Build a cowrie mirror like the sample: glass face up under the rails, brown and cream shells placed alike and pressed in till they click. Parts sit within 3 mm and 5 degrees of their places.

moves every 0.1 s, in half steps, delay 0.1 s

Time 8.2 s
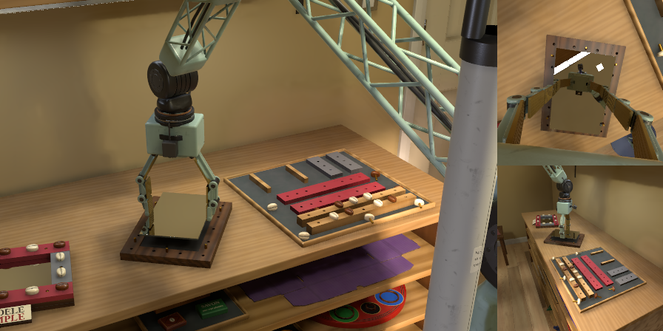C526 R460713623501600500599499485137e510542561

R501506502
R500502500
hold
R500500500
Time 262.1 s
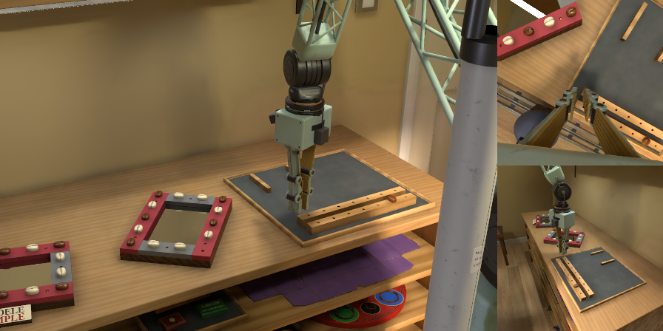C526 R537708630498600499565502576020e560523573

R605498540502518496500
R605500540502518496500
R603502538500518497504
R603500538500518497500
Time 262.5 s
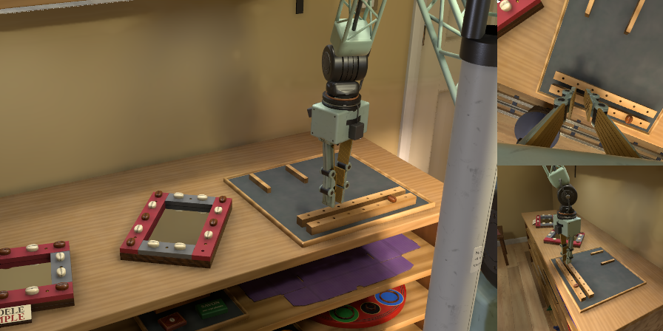C526 R559708639499600500574501567025e575524578

R605500540502518496500
R605494540502518496500
R603492538500518497504
R592492535502516499500
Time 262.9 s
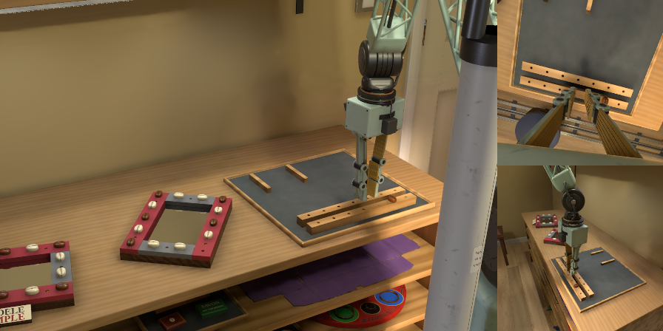C526 R581707647499600499583501556029e590526581

R573500527503514497500
R540504516502508496500
R512508505
hold
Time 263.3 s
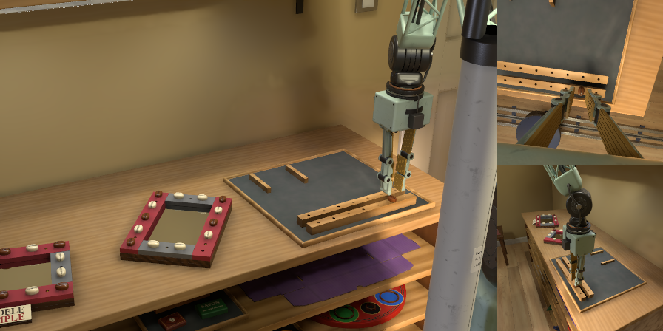C526 R594707652499600499587501549030e597528583

R499504498
R500502500
hold
hold
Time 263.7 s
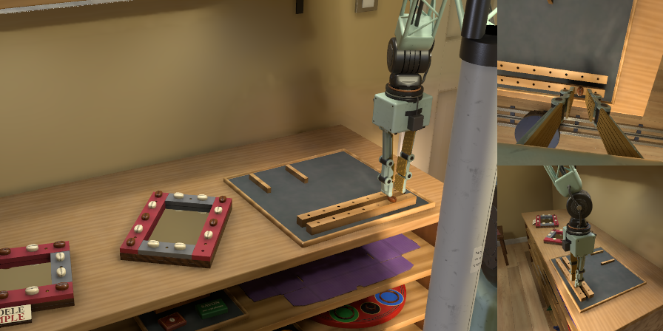C526 R594708652500600500587500550030e596528583

hold
R498512501
R498524501
R500530503
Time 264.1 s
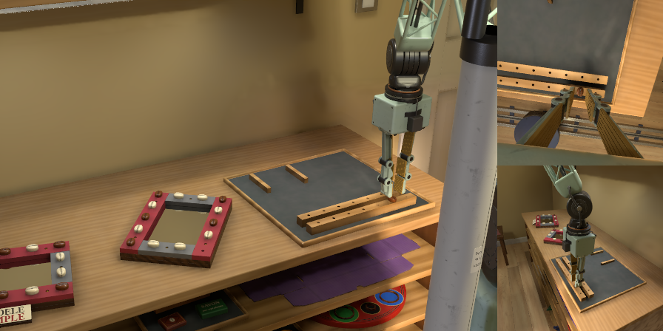C526 R594710652500600500587500550030e596529584

R500524500
R500514500
hold
hold
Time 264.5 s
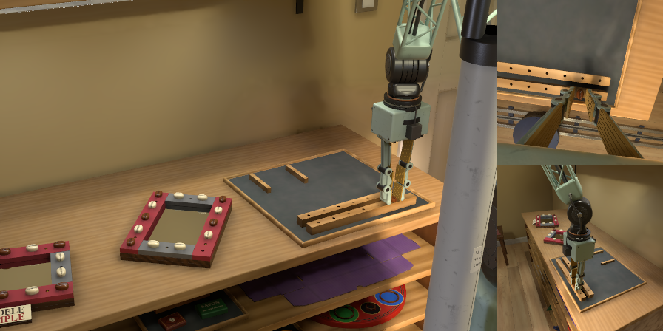C526 R594714652500600500587500550030e596532586

R500500500500500500484
hold
hold
hold
hold
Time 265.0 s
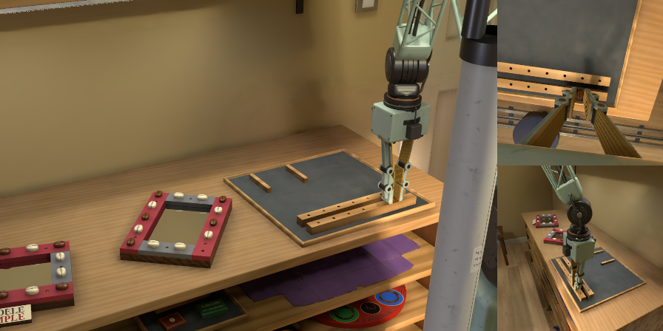C526 R594714652500600500587500550018e596532586

hold
hold
R500500500500500500494
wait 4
R500482500
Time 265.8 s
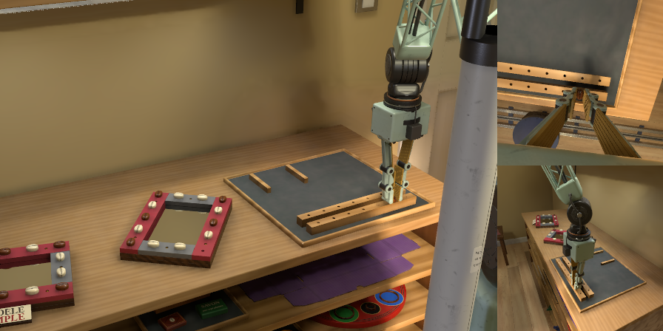C526 R594714652500600500587500550017e596532586

R500464500
R496450498
R486452493500502500500
R457464477498508501500
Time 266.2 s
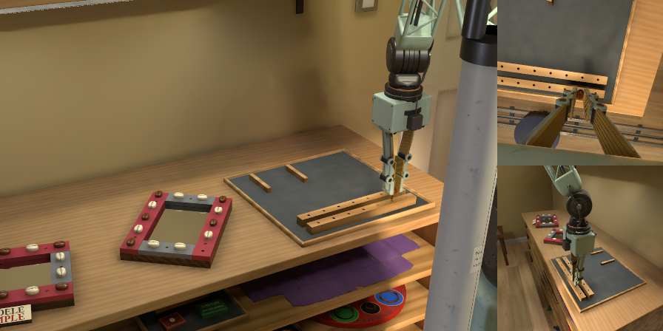C526 R593705652500600500587500549017e595526581

R426478463500512500500
R407494456499514498500
R400498451497516500500
R399500452498516501500
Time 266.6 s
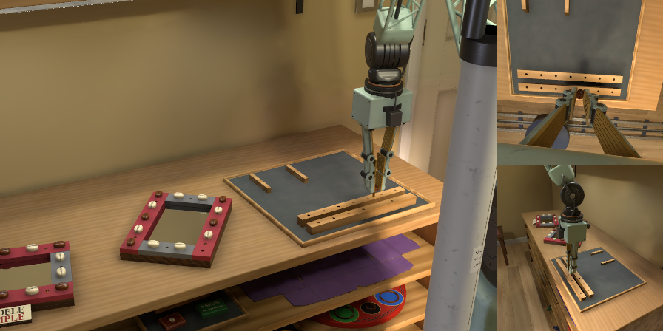C526 R575702643501600501592499540017e583520576

R398500450497516503500
R399498449497516503500
R400500451498516504500
R399500449498516504500
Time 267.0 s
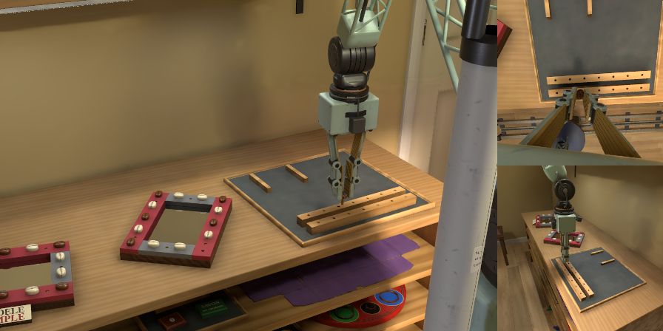C526 R554702632501600501596499529017e569518571

R398500450498516504500
R398500450498516501500
R400502451498516501500
R400500451497516503500
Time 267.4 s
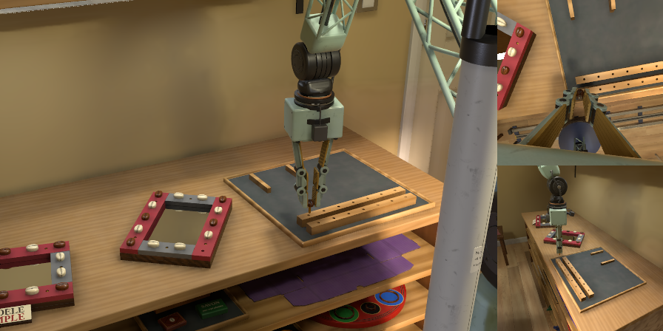C526 R533702621501600501599498517017e554516564

R399500452498516504500
R399500452498516504500
R399500449498516504500
R399500449497516503500
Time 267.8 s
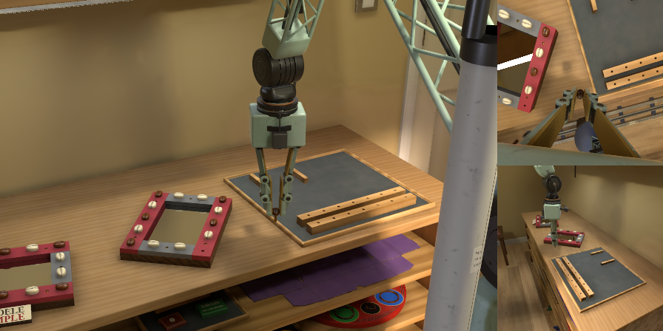C526 R512702611501600501600499505017e541516558

R398500450498516501500
R398500450500516503500
R399500452500516503500
R402500452498516504500
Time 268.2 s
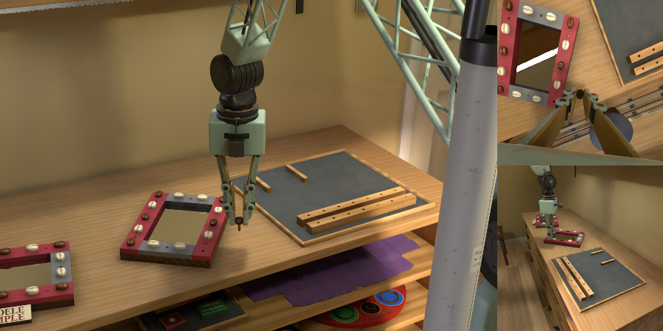C526 R491702600501600501600499493017e527517550

R410502456498514504500
R436508468498510504500
R460512481498506504500
R484516493
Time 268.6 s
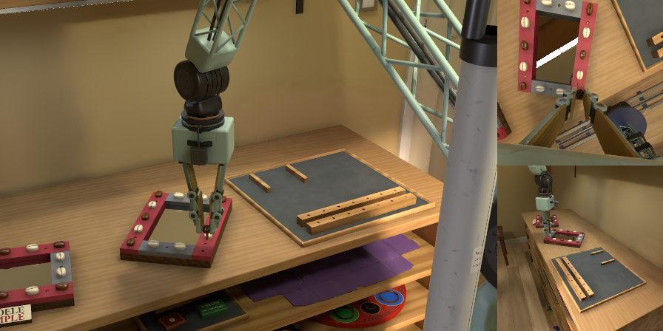C526 R476703592501600501599499485017e518519545

R497510500
R501506502
R503504500
R500504500
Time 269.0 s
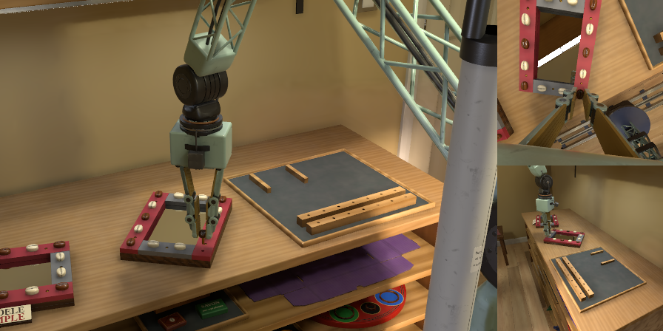C526 R476705592499600500599500485017e517520546

hold
hold
hold
R499502493
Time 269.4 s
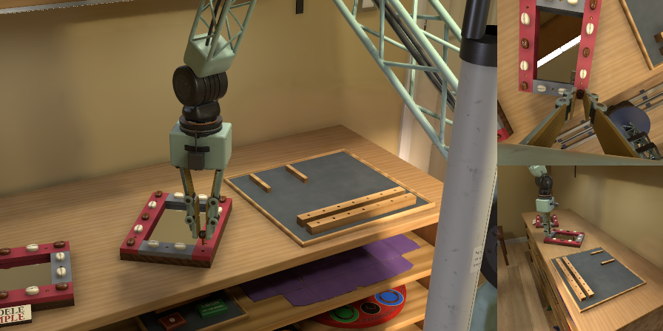C526 R476705592500600500599500485017e517520546

R498504486
R498512488
R499520496
R500528500
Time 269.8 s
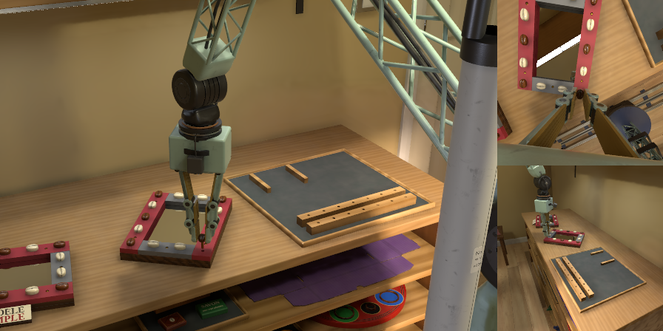C526 R476708590500600500599500485017e516521546

R501528502
R501524502
R500518500500502500510
R500510500502502499508
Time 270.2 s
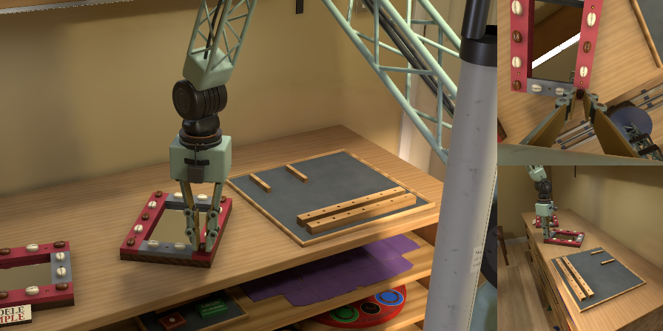C526 R476713590500600499599500484017e514525548

R500504500
hold
hold
hold
